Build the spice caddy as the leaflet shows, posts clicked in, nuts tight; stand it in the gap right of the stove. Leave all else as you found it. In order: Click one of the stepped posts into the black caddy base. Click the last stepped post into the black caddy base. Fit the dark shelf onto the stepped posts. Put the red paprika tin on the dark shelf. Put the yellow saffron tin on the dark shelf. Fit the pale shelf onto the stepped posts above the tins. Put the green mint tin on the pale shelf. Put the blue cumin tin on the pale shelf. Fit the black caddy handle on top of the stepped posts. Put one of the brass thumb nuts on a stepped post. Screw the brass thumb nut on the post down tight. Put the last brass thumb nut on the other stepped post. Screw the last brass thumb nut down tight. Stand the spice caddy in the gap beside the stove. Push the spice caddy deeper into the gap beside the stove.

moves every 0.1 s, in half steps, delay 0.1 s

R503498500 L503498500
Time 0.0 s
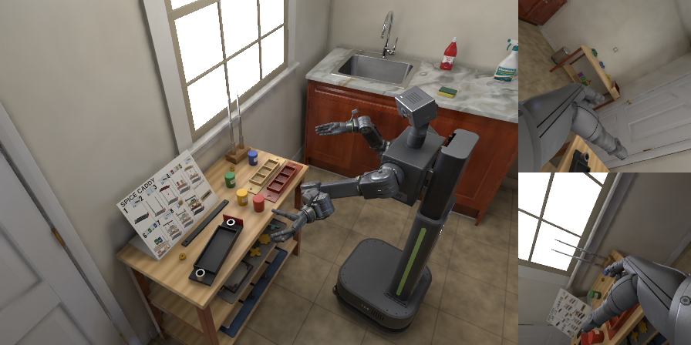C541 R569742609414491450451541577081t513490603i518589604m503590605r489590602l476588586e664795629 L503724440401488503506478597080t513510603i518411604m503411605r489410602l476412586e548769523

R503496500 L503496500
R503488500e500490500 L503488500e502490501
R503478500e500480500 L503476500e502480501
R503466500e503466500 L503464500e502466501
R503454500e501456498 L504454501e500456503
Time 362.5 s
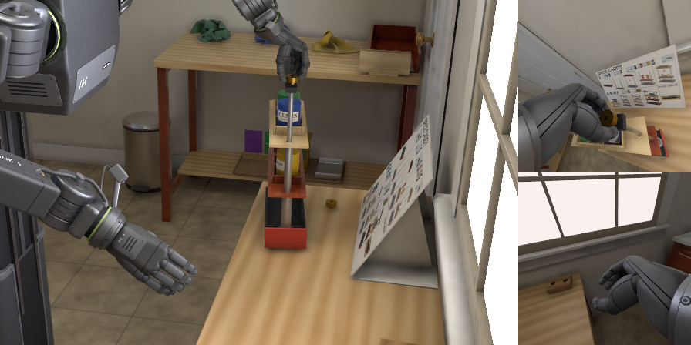C524 R477649491554571546565500424024t513521604i518558606m503558605r489558603l477560591e385576460 L524619646500600500412500452026t512481605i518442606m503441605r490443603l477439592e467553698

Lt501485496i499509498m500501499
Lt502476492i499513496m500503498
L498498501500508500500i499513496m500504498
L499498503500520500500t503477493i500515496m500506499r500501500l500502500
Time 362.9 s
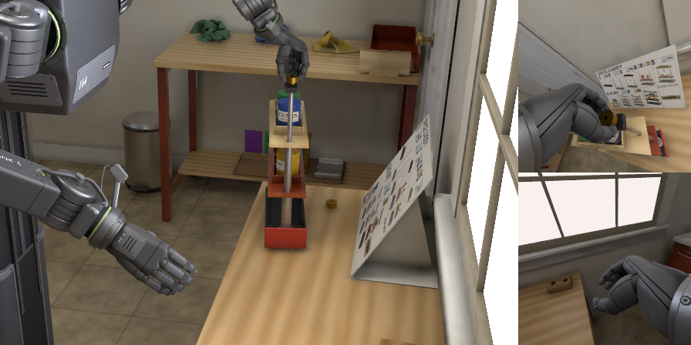C524 R477649491554571546565500424024t513521604i518558606m503558605r489558603l477560591e385576460 L524619646500600500412500452023t512479604i518442606m503442605r490447603l477444592e467553698

L499498503500520500500t503480494i500514496
Lt502484496i499512497m500504499
Lt501486496i499510497m500502499
L498500501
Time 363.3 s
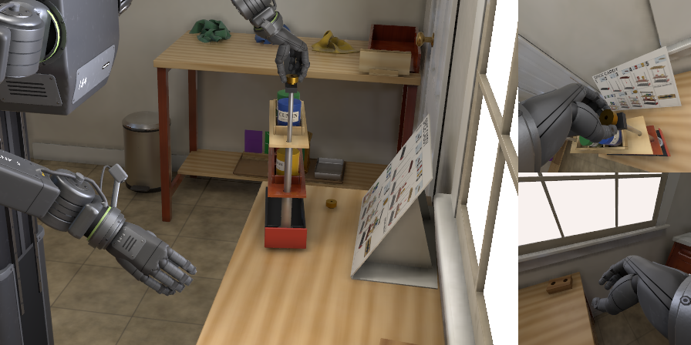C524 R477649492554571546565500424024t513521604i518558606m503558605r489558603l477560591e385576460 L524619646500600500408500460023t513479604i518443606m503444605r490448603l477446592e465554700

hold
Lt501483495i500511497m501503499
Lt501489497i500507498m500502499
Lt500498500i500501500m500501500
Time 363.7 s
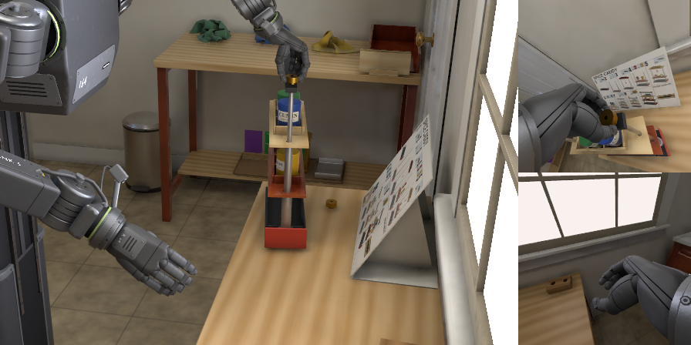C524 R477649491554571546565500424024t513521604i518558606m503558605r489558603l477560591e385576460 L524619646500600500408500461023t513479604i518443605m503443605r490448603l477446592e465554700

Lt500501500i500499500m500499500r500499500l500499500
Lt500501500i500499500m500498500r500498500l500498500
Lt500502500i500498500m500497500r500497500l500497500
Lt500502500i500497500m500497500r500497500l500497500
Lt500506500i500495500m500495500r500491500l500491500
Lt500504500r500490500l500490500
hold
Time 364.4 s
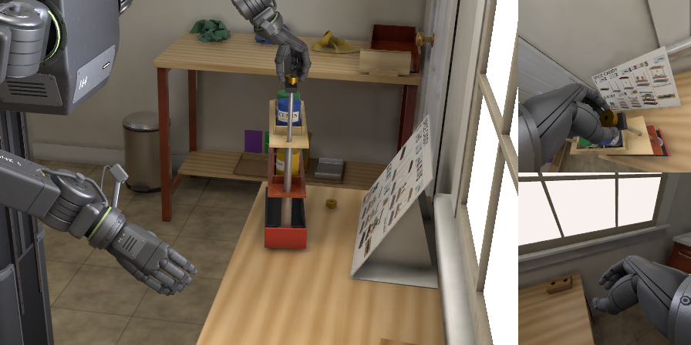C524 R477649492554571546565500424024t513521604i518558606m503558605r489558603l477560591e385576460 L524619646500600500408500461032t513483605i518438606m503439605r490443603l477441592e465554700

hold
L497498499500496500500
L497498499500486500500
L498498501500480500500t500499500
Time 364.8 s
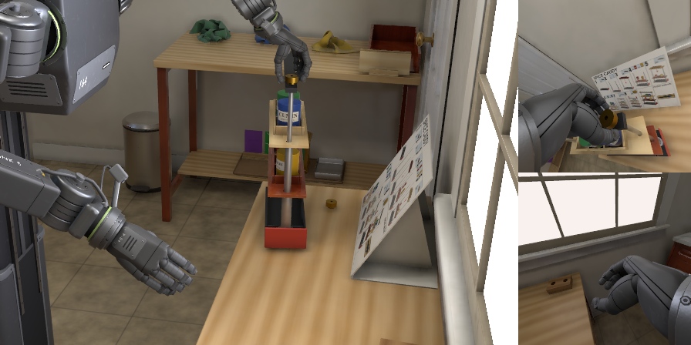C524 R477649492554571546565500424024t513521604i518558606m503558605r489558603l477560591e385576460 L524619646500600500408500460037t513486604i518436606m503436605r489435603l477434592e465554700

L498500501500482500500
hold
hold
hold
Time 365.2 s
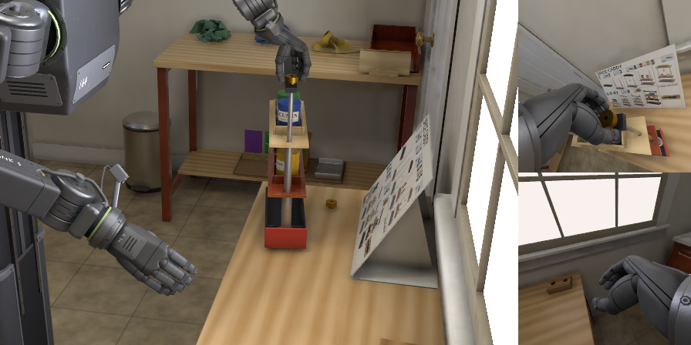C524 R477649491554571546565500424024t513521604i518558606m503558605r489558603l477560591e385576460 L524619646500600500413500452036t513485604i518436606m503436605r489435603l477434592e467553698

hold
Lt500496500i499505500m500504501r500505500l500503500
Lt500495500i499506500r500506500l500504500
Lt500495500i500506500m500505500r500506499l500504500
Lt500496500i500505500m500505500r500505499l500504500
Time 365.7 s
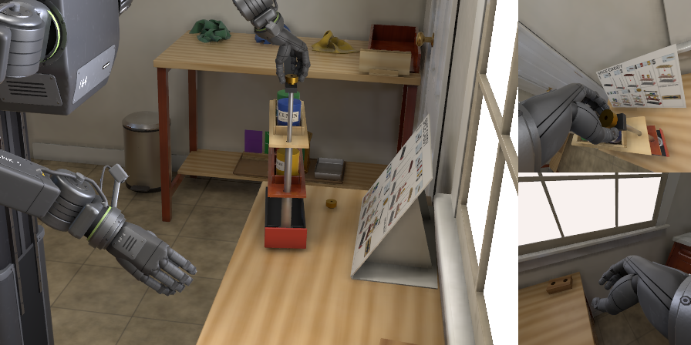C524 R477649492554571546565500424024t513521604i518558606m503558605r489558603l477560591e385576460 L524619646500600500413500451030t513482605i517440606m503439606r490439603l477436592e467553698

Lt500499500i500502500m500501500r500505500l500505500
Lt500491498i500506498m500502499r500505500l500507500
Lt501485496i500509497m500503498
Lt501483495i500510497m500504498
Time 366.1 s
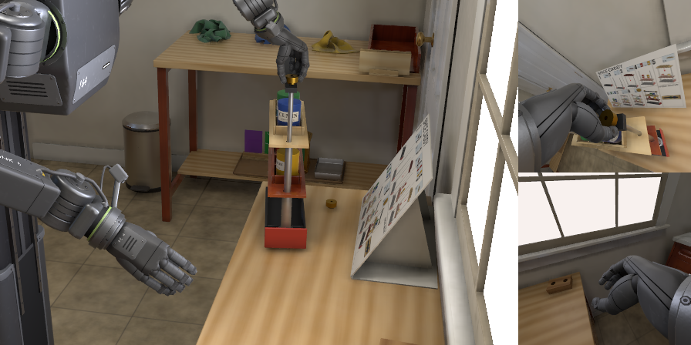C524 R477649492554571546565500424024t513521604i518558606m503558605r489558603l477560591e385576460 L524619646500600500413500451025t513481605i518442606m503442605r490445602l477442592e467553698

L498498501500504500500t501482495i499511497m500505499r500502500l500503500
L498498501500516500500
L498498501499522498500
L497498502499518498500t501482495i500512497
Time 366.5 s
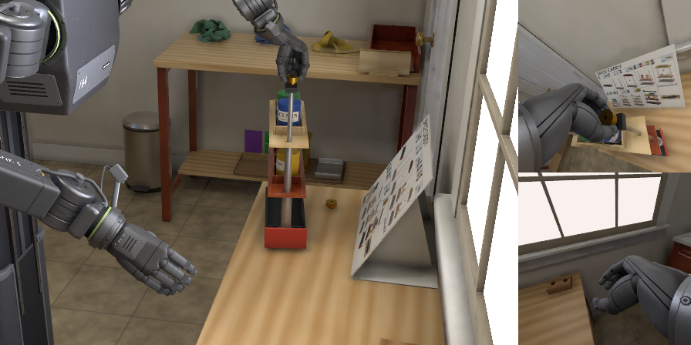C524 R477649491554571546565500424024t513521604i518558606m503558605r489558603l477560591e385576460 L524619646500600500411500454023t513479604i518443605m503443605r490448602l477447592e467554698

Lt501481494
hold
L498498501
hold
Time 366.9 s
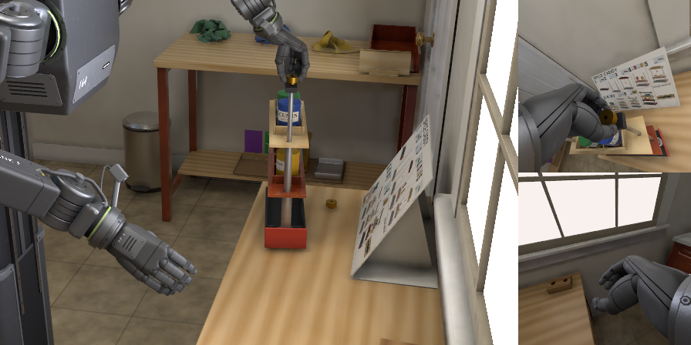C524 R477649491554571546565500424024t513521604i518558606m503558605r489558603l477560591e385576460 L524619646500600500408500461022t513478604i518442605m503443605r490448602l477447592e465555700

hold
Lt500483495
Lt500484495i499512497
L499496503t500485496i499511497
Lt500486496
Lt500487496i499510497m501503498
Li499509498m501503499
Lt500486496
L498496501t501481494i499512497m500504499
Li499511497
Lt500492498i500505499m500502499
Lt500501500i500499500m500499500
Lt500502500r500499500l500499500
Lt500502500i500498500m500498500r500497500l500497500
Lt500502500i500497500m500497500r500496500l500496500
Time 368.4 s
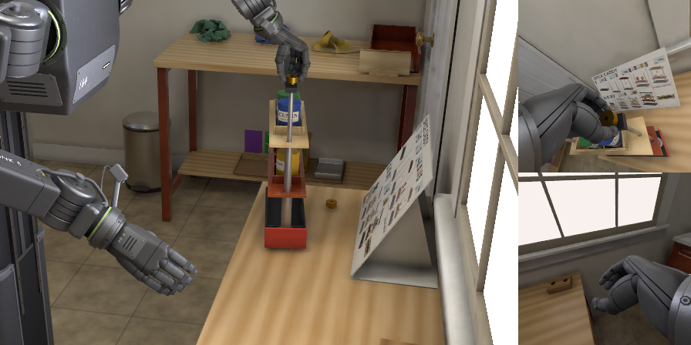C524 R477649492554571546565500424024t513521604i518558606m503558605r489558603l477560591e385576460 L524619646501600500408500461026t513481604i518442606m503443605r490448602l477447592e465555700

Lt500504500i500495500m500495500r500494500l500494500
Li500495500m500495500r500490500l500489500
hold
hold
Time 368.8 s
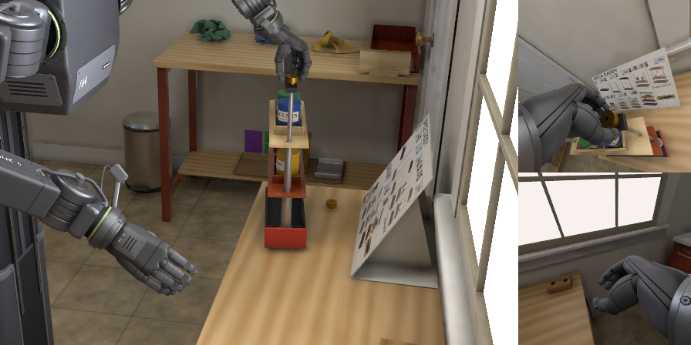C524 R477649492554571546565500424024t513521604i518558606m503558605r489558603l477560591e385576460 L524619646501600500408500461035t513485604i518437606m503438605r489441602l477439592e465555700

Lm500499500
L497500499500492500500
L498500501500480500500e517482482
L498500501500480500500
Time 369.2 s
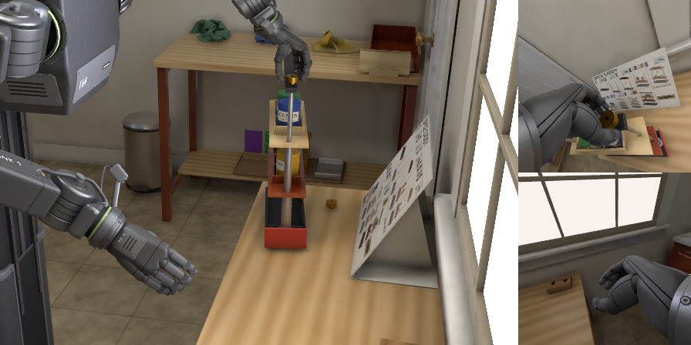C524 R477649492554571546565500424024t513521604i518558606m503558605r489558603l477560591e385576460 L524619646501600500408500460037t513486604i518436606m503436605r489436602l477434592e465555700

L498498501502486499500
Lt499499500
hold
hold
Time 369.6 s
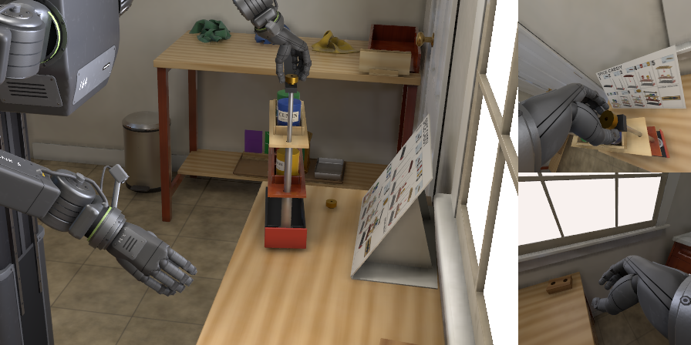C524 R477649491554571546565500424024t513521604i518558606m503558605r489558603l477560591e385576460 L524619646501600500412501452037t513486604i518436606m503436605r489436602l477434592e467553698

hold
hold
Lt500496500i500506499m500505500r500504500l500503500
Lt500495500i500507499r500505500l500508500
Li500506500m500505500r500505500l500504500
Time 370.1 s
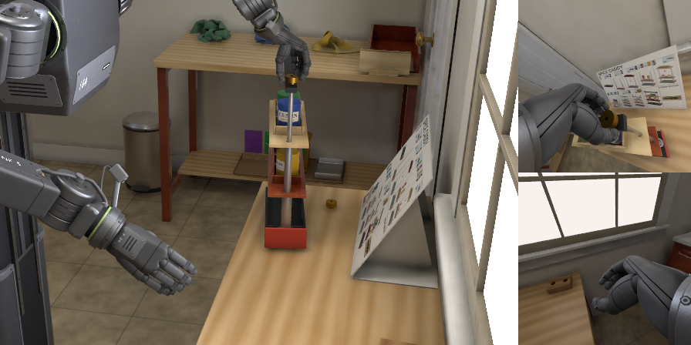C524 R477649492554571546565500424024t513521604i518558606m503558605r489558603l477560591e385576460 L524619646501600500412501452032t512483604i518439605m503438605r490438602l477435592e467553698

Lt500496500i500504500m500505500r500505500l500503500
Lt500498500i500501500m500501500r500505500l500505500
Lt501490498i500504499m500501499
Lt502484496i499507498m500502499
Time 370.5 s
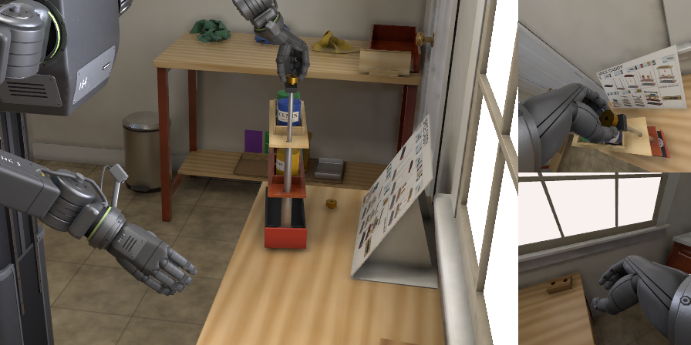C524 R477649491554571546565500424024t513521604i518558606m503558605r489558603l477560591e385576460 L524619646501600500412501452026t512481605i518442605m503443605r490444602l477442592e467553698

hold
L498500501500504500500t501482495i499511497m501505499r500503500l500502500
L499500503500514500500t501481495
L499500503500522500500i500512497m500506499l500502500
Lt501483495i500511497m500505498
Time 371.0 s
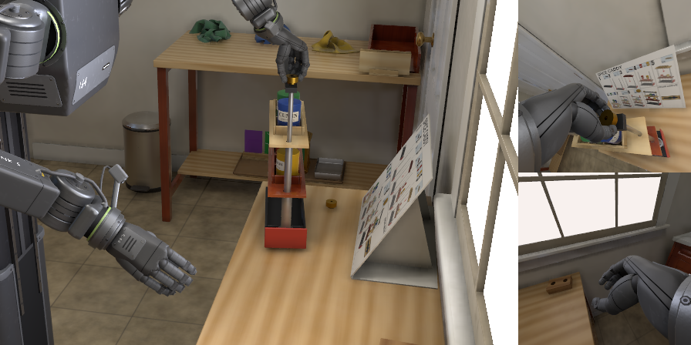C524 R477649491554571546565500424024t513521604i518558606m503558605r489558603l477560591e385576460 L524619646501600500411501454023t513479604i517443605m503444605r490447602l477445592e467553698

Lt501481494i500512497r500501500
Lt502479493m501505498
Lt502478492i499513496
hold
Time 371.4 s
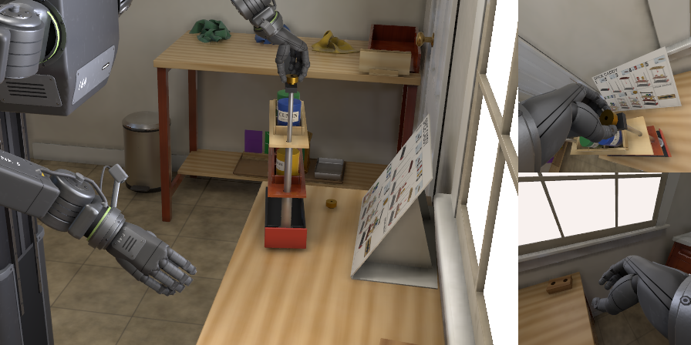C524 R477649491554571546565500424024t513521604i518558606m503558605r489558603l477560591e385576460 L524619646501600500408501461022t513479604i519443605m503444605r490449602l477446592e465554700

Lt501482495i499511497
Lt500492498i500505499m500502499
Lt500501500i500499500m500499500
Lr500498500l500499500
Lt500501500i500498500m500498500r500497500l500497500
Lt500501500i500497500m500497500r500497500l500496500
Lt500504500i500495500m500495500r500495500l500494500
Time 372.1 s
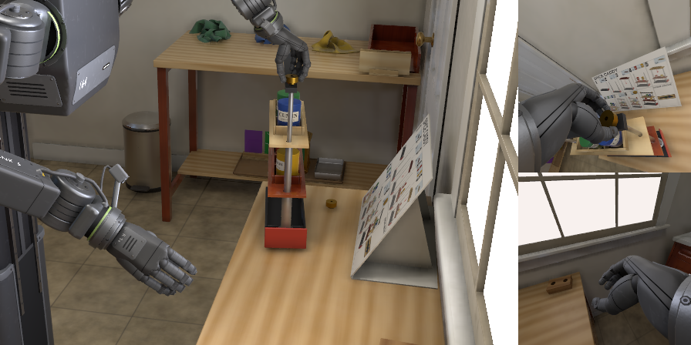C524 R477649491554571546565500424024t513521604i518558606m503558605r489558603l477560591e385576460 L524619646501600500408501461027t513482604i518441605m503442605r490447602l477445592e465554700

Lt500505500i500495500m500495500r500489500l500490500
Lt500504500m500496500
Lt500501500i499499500
hold
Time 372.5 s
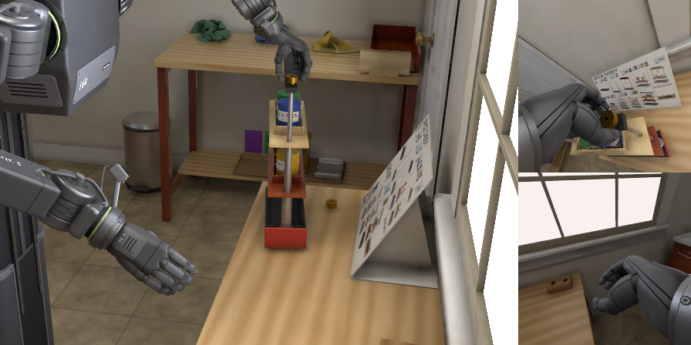C524 R477649492554571546565500424024t513521604i518558606m503558605r489558603l477560591e385576460 L524619646501600500408501461037t513486604i518436605m503437605r490436602l477435592e465554700

L496500501500492500500
L497500502500480500500
L497500502500470500500
L498500501500466500500e527474472
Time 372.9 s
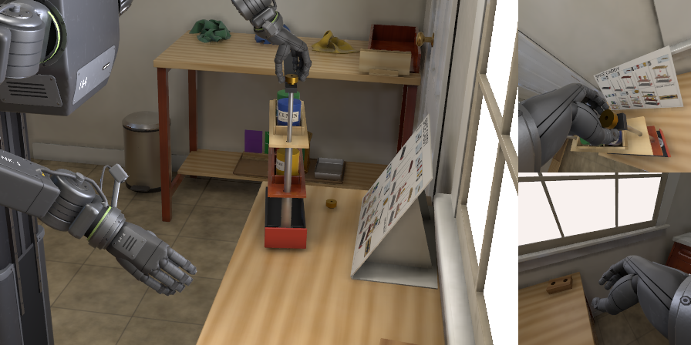C524 R477649492554571546565500424024t513521604i518558606m503558605r489558603l477560591e385576460 L524619646501600500411501455036t513486604i517436605m503436605r490435602l477434592e466554699

L498498501500474500500
L498498501500484500500
hold
hold
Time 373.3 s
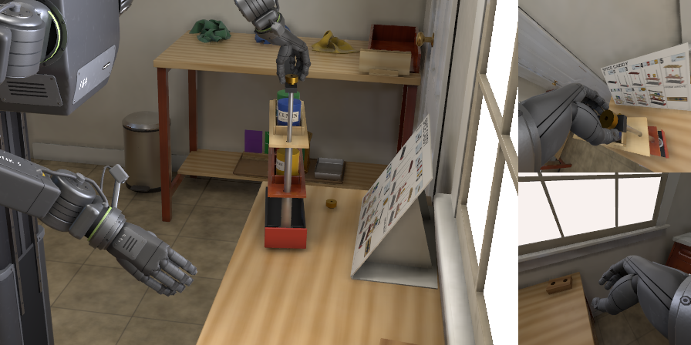C524 R477649491554571546565500424024t513521604i518558606m503558605r489558603l477560591e385576460 L524619646501600500418501443036t513486604i517436605m503436605r490435602l477434592e469551696

hold
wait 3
L496500498
hold
hold
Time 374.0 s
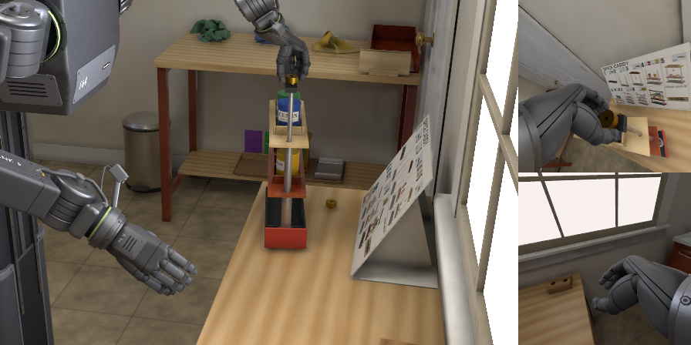C524 R477649491554571546565500424024t513521604i518558606m503558605r489558603l477560591e385576460 L524619646500600500418501443036t513486604i517436605m503436605r490435602l477434592e470551695

hold
Lt500498500i500502500m500501500r500502500
Lt500494500i500505500m500504500r500505500l500505500
Li500505500l500508500
Lt500495500i500505500m500504500r500505500l500503500
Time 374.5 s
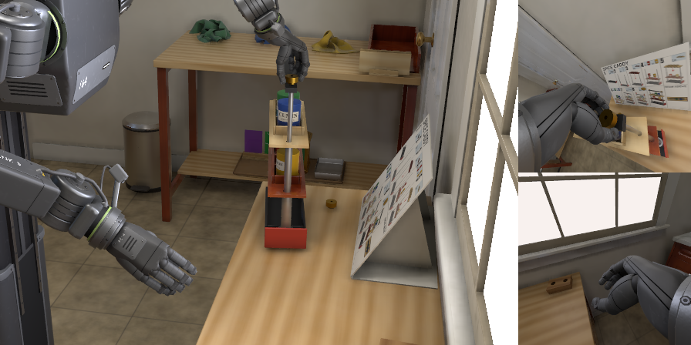C524 R477649491554571546565500424024t513521604i518558606m503558605r489558603l477560591e385576460 L524619646500600500418501443030t513482604i517439605m503439605r490438602l477437592e470550695

Lt500496500i500504500m500504500r500505500l500503500
Lt500501500i500501500m500504501l500502500
Lt500494499i500504499m500500499r500504500l499505500
Lt501484496i500509498m500501499
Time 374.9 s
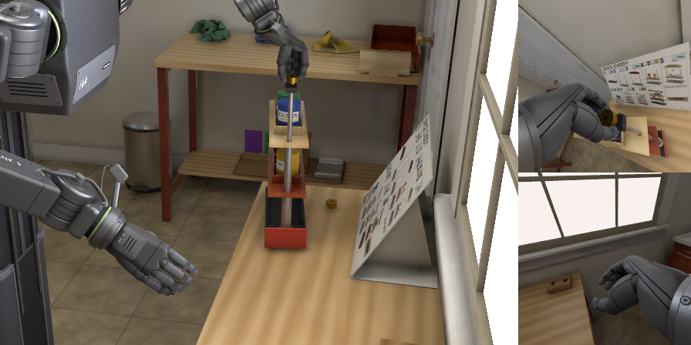C524 R477649491554571546565500424024t513521604i518558606m503558605r489558603l477560591e385576460 L524619646500600500418501443026t513481605i518441606m503443605r490444602l477441592e470550695

Lt502476492i500513496m500503498
L498498501500508500500m500504499
L498498501500520500500i499515496m500506499r500502500l500502500
L499498503500528500500
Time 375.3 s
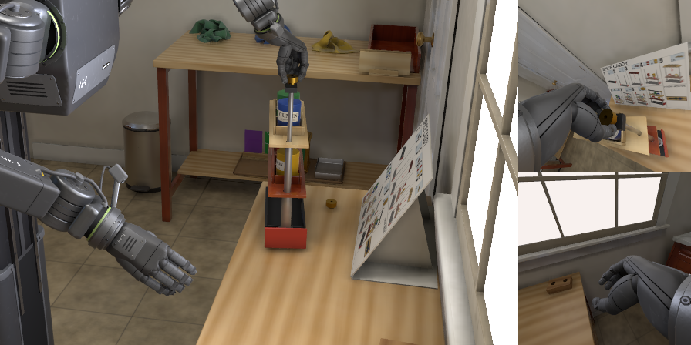C524 R477649491554571546565500424024t513521604i518558606m503558605r489558603l477560591e385576460 L524619645500600500417501444022t513477604i518441605m503443604r490446602l476444592e470551695

L499498503500532500500
L499498503500524500500
Lt502480493i500514496m500504498
Lt502481494i500513496
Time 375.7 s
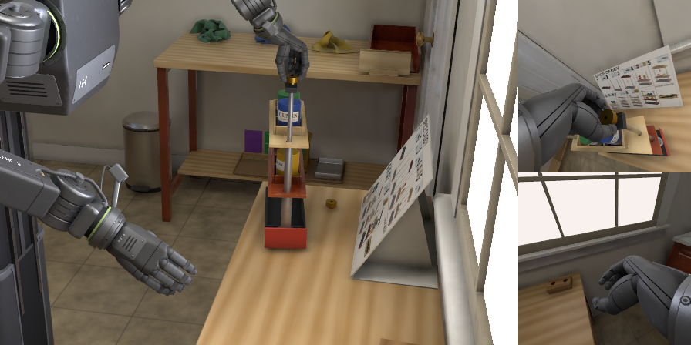C524 R477649492554571546565500424024t513521604i518558606m503558605r489558603l477560591e385576460 L524619646500600501409501459022t513478604i518442606m503444605r490448602l477446592e466553699

Lt501482495m501503499
Li499512497
hold
Lt501489497i499507498m500502499
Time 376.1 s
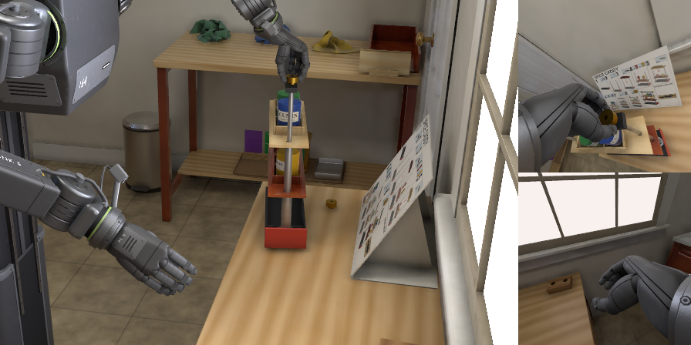C524 R477649491554571546565500424024t513521604i518558606m503558605r489558603l477560591e385576460 L524619646500600500409500459024t513479605i518442606m504443605r490448602l477446592e466554699

Lt500498500i500501500m500501500
Lt500501500i501499500m500499500r500499500l500499500
Lt500501500i501499500m500498500r500498500l500498500
L497500499t500501500i500498500m500497500r500497500l500497500
Lt500502500i500497500m500497500r500497500l500497500
Lt500506499i500495500m500495500r500491500l500491500
Lr500491500l500490500
Lt500503500i499498500r500493500
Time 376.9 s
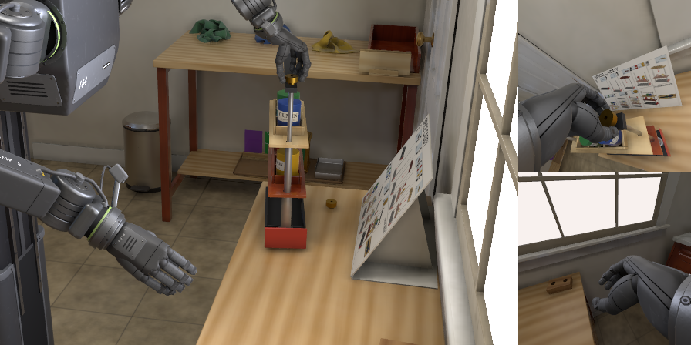C524 R477649492554571546565500424024t513521604i518558606m503558605r489558603l477560591e385576460 L524619646500600500409500459034t513484604i518437606m504438605r490441602l477439592e466554699

hold
L498498501499496498500
L498498501499486498500e510486489
L497498499500480500500
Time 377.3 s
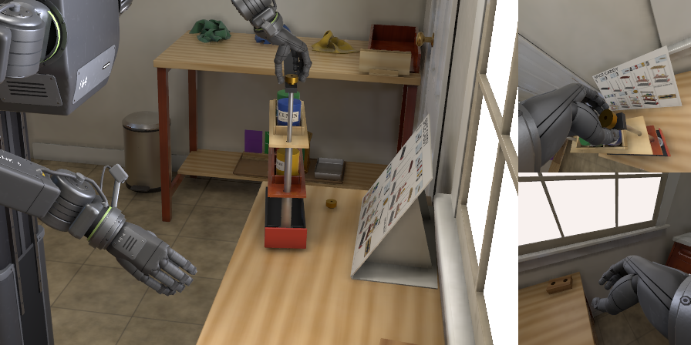C524 R477649492554571546565500424024t513521604i518558606m503558605r489558603l477560591e385576460 L524619646500600500409501459037t512486605i517436606m504436605r489436602l477434592e466554699

L497500499500482500500
L497500499500490500500
hold
L497498502
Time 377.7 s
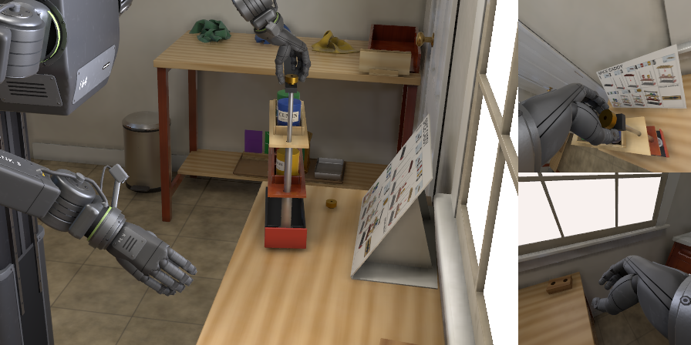C524 R477649491554571546565500424024t513521604i518558606m503558605r489558603l477560591e385576460 L524619645501600500413501450037t512486605i517436606m504436605r489436602l477433592e468551697

hold
hold
hold
Lt500494500i500506500m500504501r500504500l500502500
Lt500493500r500505500l500508500
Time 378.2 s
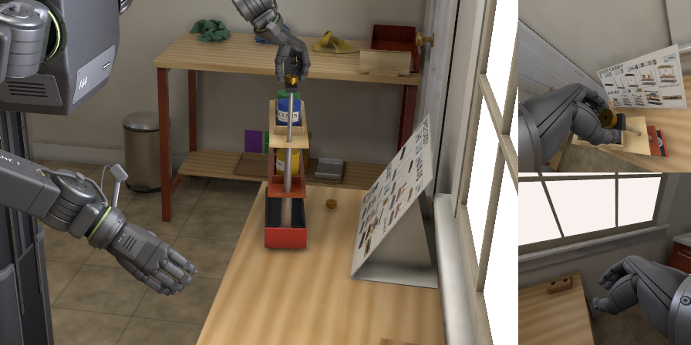C524 R477649492554571546565500424024t513521604i518558606m503558605r489558603l477560591e385576460 L524619645501600500413501450037t513486605i517436606m504437605r489436602l477434592e468551697

Li500507500m500505500r500505500l500509500
Li500503500r500505500l500503499
Lt501493498i500505498r500506500l500505499
Lt501484495i500510497m500503498
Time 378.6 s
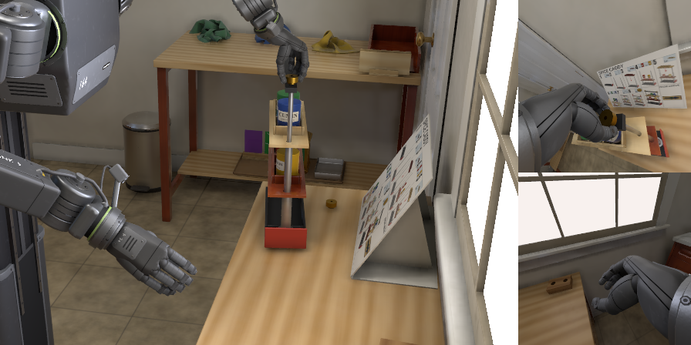C524 R477649492554571546565500424024t513521604i518558606m503558605r489558603l477560591e385576460 L524619645501600500413501450026t513480605i517441606m504441605r490443602l477441592e468551697

Lt502477492i500513496m500505498
hold
L498498501500504500500i499514496m500506499r500501500
L498498501500516500500l500501500
L499498503500522500500
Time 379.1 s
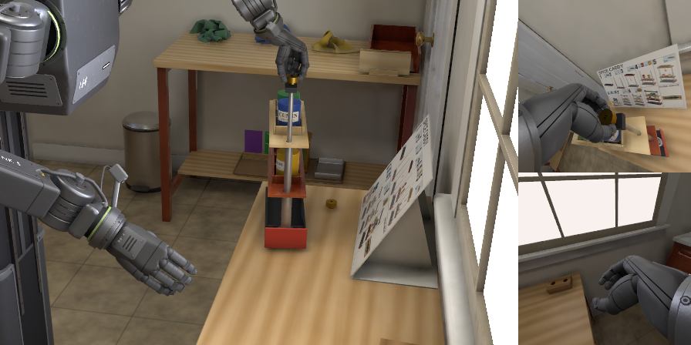C524 R477649491554571546565500424024t513521604i518558606m503558605r489558603l477560591e385576460 L524619645500600500413501451023t512477604i518442605m503442605r490447602l477445591e467552697

hold
hold
L498498501
hold
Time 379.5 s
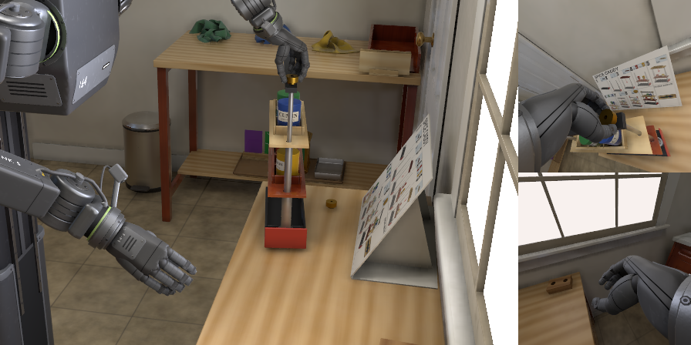C524 R477649492554571546565500424024t513521604i518558606m503558605r489558603l477560591e385576460 L524619646500600500409501459022t513478604i517442605m503443605r490447602l477446591e466553699

hold
Lt501487497i500509498m500503499
Lt500498500i500502500m500501500
Lt500501500i500499500m500499500r500499500l500499500
Lt500501500i500498500m500498500r500498500l500498500
Lt500501500i500498500m500497500r500497500l500497500
Lt500502500i500497500m500497500r500497500l500497500
Lt500506500i500495500m500495500r500491500l500491500
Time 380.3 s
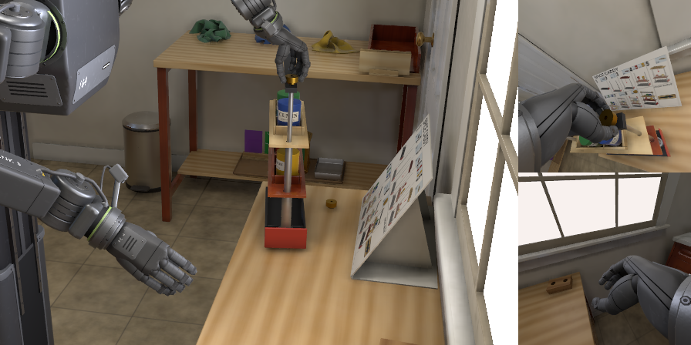C524 R477649491554571546565500424024t513521604i518558606m503558605r489558603l477560591e385576460 L524619645500600500409501459028t513481605i517439605m503440605r490445602l477443591e466553699

Lt499505500i500497500r500491500l500491500
hold
Ll500497500
L498500501500496500500
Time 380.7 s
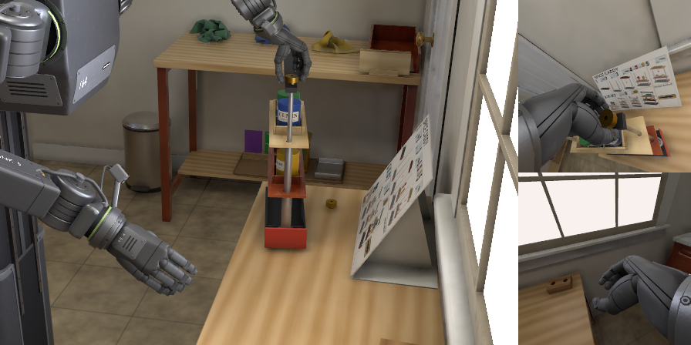C524 R477649492554571546565500424024t513521604i518558606m503558605r489558603l477560591e385576460 L524619646500600500409500459037t513486605i517436606m503436605r489436602l477434591e466553699

L498500501500486500500
L498498501500480500500
L498498501500484500500
hold
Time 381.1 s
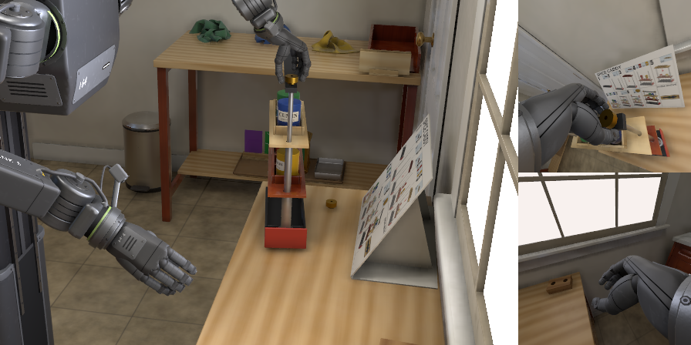C524 R477649492554571546565500424024t513521604i518558606m503558605r489558603l477560591e385576460 L524619646500600500412500452037t513486605i517436606m503436605r489435602l477434591e467552698

L497500502500496500500
hold
hold
Lt500498500i500502500m500502500r500502500l500503500
Lt500494500i500505500m500505500r500505500l500506500
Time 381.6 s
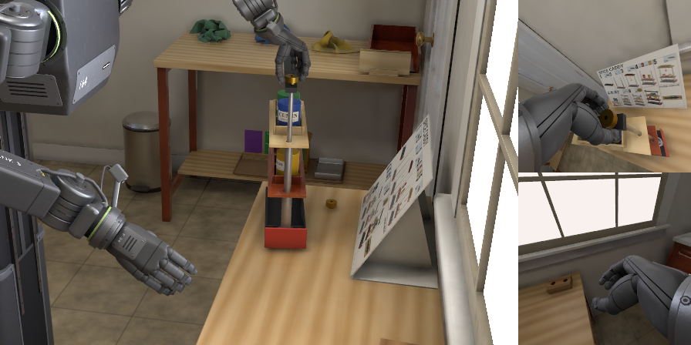C524 R477649492554571546565500424024t513521604i518558606m503558605r489558603l477560591e385576460 L524619646500600500413500450037t513486605i517436606m503436605r489435602l477434591e468552697

Li500506500r500505500l500506500
Lt500495500i500506500m500505500r500505500l500506500
Lt500496500i500505500m500505500r500505500
Lt500497499i500502499m500500499r500506500l500505500
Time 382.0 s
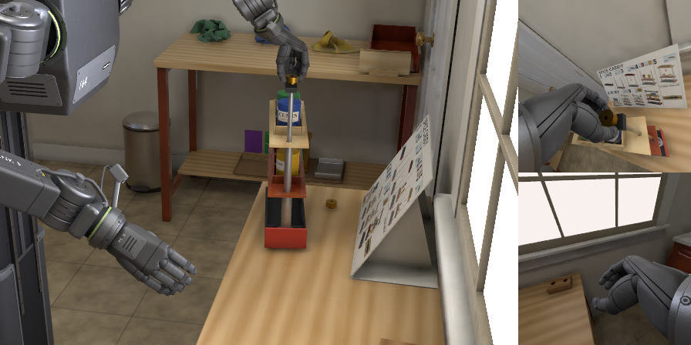C524 R477649491554571546565500424024t513521604i518558606m503558605r489558603l477560591e385576460 L524619646500600500413500450026t513481605i517441606m503442605r490441602l477441591e468552697

Lt501488497i500507498m500501499
Lt502479494i500511497m500503499
L498498501t502477493i500513497m500505499
L498498501500510500500i499514496m501506498r500501500
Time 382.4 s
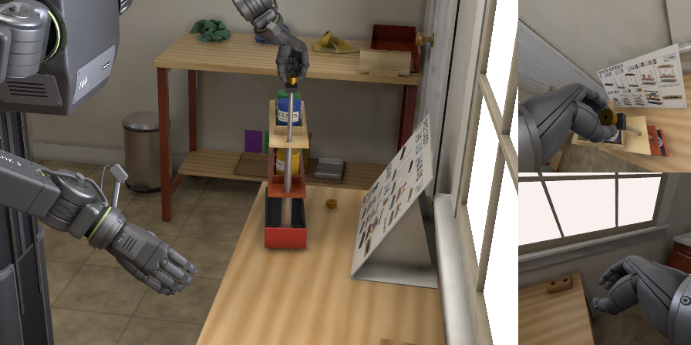C524 R477649491554571546565500424024t513521604i518558606m503558605r489558603l477560591e385576460 L524619646500600500413500450023t512478604i518442605m503443605r490446602l477445591e468552697

L499498503500520500500t503478492i499516495m501507498r500503500l500502500
L499498503500520500500
L498498501499514498500
hold
